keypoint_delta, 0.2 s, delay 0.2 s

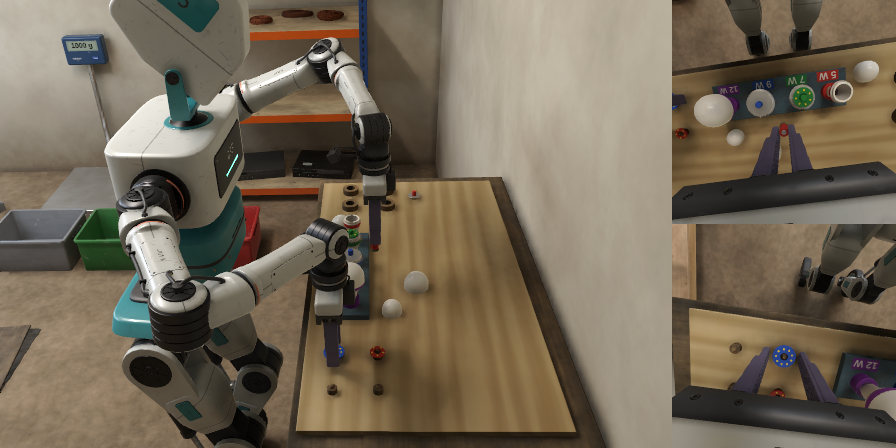R -40 865 918, 0 100 0, 4 0 100, 53. L 55 780 1187, 1 100 0, 3 0 100, 16. Base. Camera 900, -2 53 85, 100 4 0

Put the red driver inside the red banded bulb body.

R500500500 L469463574498500496498500505 B500500500
